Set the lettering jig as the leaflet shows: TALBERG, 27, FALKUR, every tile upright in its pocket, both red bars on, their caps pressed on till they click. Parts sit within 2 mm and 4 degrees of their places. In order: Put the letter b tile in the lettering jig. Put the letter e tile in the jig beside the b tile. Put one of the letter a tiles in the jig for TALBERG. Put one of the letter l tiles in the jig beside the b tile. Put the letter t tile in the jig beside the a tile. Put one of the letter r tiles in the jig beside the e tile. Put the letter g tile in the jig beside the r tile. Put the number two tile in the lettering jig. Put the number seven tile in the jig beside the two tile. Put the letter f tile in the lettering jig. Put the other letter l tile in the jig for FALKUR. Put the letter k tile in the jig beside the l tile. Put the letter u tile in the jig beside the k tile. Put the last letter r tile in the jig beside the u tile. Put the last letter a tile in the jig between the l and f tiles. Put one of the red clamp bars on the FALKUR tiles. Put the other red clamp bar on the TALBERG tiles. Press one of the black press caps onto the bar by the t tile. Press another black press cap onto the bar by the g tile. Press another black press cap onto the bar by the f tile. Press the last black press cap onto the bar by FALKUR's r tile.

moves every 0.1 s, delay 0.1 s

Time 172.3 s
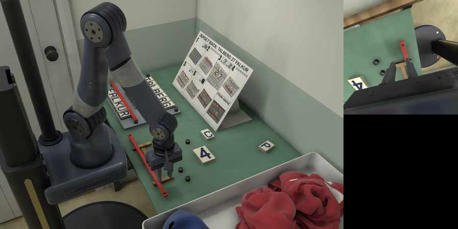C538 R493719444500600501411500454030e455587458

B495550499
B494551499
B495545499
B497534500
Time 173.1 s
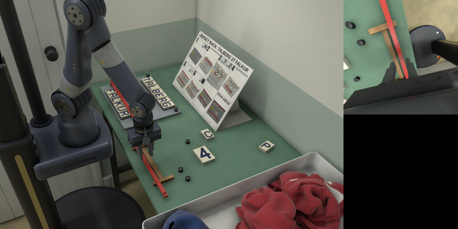C538 R477719468500600500411500454030e438587484

hold
R499504501
R499508501
R498512502
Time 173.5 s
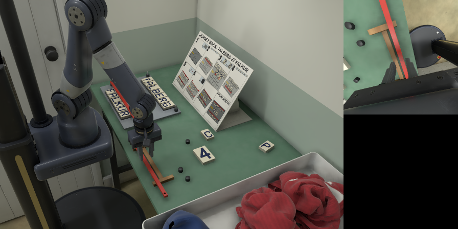C538 R477720468500600500411500454030e439587483

R498513502
R498512501
R499510500500500500494
R500507500
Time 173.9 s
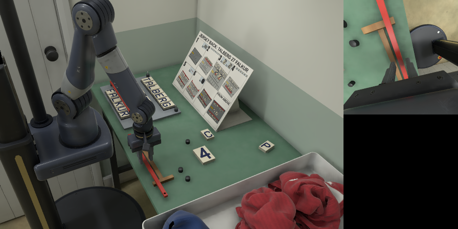C538 R476726469500600500411500454028e444589482

R500503500500500500483
R500501500
hold
hold
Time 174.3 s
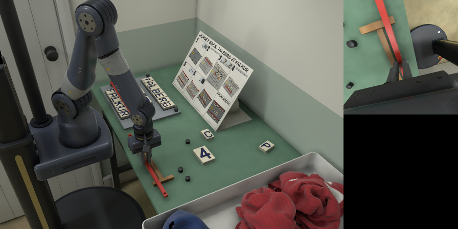C538 R476727469500600501411500454013e446590481

R500499500
R500494500
R500486501
R500475506
R501469513
